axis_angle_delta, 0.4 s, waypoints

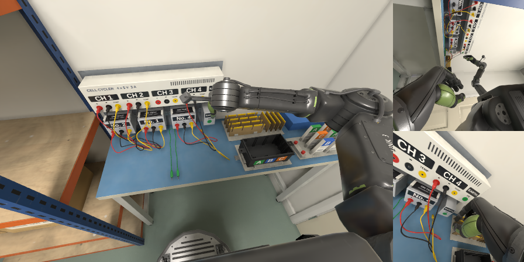R 519 -140 218, 15 -4 -99, 97 -20 16, 0, tips 15 38 124, 16 57 125, 6 44 74, -10 40 66, -21 39 60. L 70 212 48, -6 -75 66, -96 22 15, 10, tips 15 -34 125, 21 -59 126, 4 -59 126, -13 -60 122, -28 -62 109. Base. Head -9 49. Camera 97 -12 611, 65 -10 -75, -15 -99 0

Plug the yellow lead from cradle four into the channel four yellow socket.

right position: 0.5 -0.3 -1.0; rotation: 0.52 -0.19 -0.84 3.5; gripper: 1.1; thumb: 0.0 -0.9 0.0; index: -0.1 0.9 0.0; middle: 0.0 0.0 0.0; ring: 0.0 0.0 0.0; little: 0.0 0.0 -0.1
left position: 0.0 0.0 0.0; rotation: -0.29 -0.96 0.02 0.1; gripper: 1.0; thumb: 0.0 0.0 0.0; middle: 0.0 0.0 0.0; ring: 0.0 0.0 0.0; little: 0.0 0.0 0.0
